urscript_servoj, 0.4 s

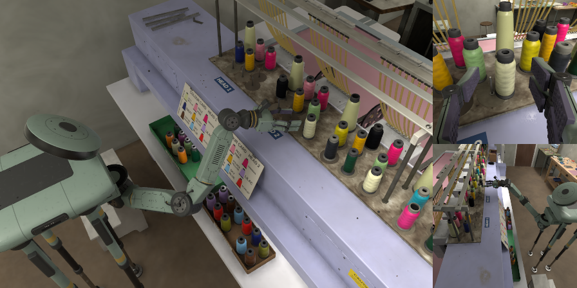R joints 60 103 -43 73 -128 72 26, 884 -311 580, 92 -31 -26, -32 -95 1, 66. Torso joints 609. Base. Camera 188 -1024 1561, 31 59 -75, 85 -53 -7
servoj([1.0408, 1.8018, -0.7590, 1.2823, -2.2360, 1.2523, 0.4537])
rq_move(114)
set_torso([0.609])
set_base([0.000, 0.000, 0.0000])

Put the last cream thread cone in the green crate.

servoj([0.9628, 1.7958, -0.8053, 1.1293, -2.2584, 1.1528, 0.3984])
rq_move(129)
set_base([0.000, 0.000, 0.0001])
